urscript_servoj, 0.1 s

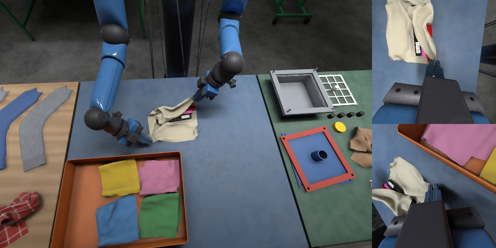R joints 4 14 74 38 -87 -50, 533 -110 26, 7 61 -79, 72 -58 -39, 2. L joints -7 -13 120 24 -101 -79, 355 91 86, 2 -40 -91, -100 4 -4, 3. Torso joints 730. Base. Camera 738 10 704, -39 5 -92, 0 100 6
servoj([0.0705, 0.2394, 1.2954, 0.6620, -1.5159, -0.8784]) # right
rq_move(250) # right
servoj([-0.1291, -0.2190, 2.0907, 0.4174, -1.7713, -1.3836]) # left
rq_move(247) # left
set_torso([0.730])
set_base([0.000, 0.000, 0.0000])

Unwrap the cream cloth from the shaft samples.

rq_move(255) # right
servoj([-0.1339, -0.2548, 2.1140, 0.4179, -1.7684, -1.4558]) # left
rq_move(239) # left
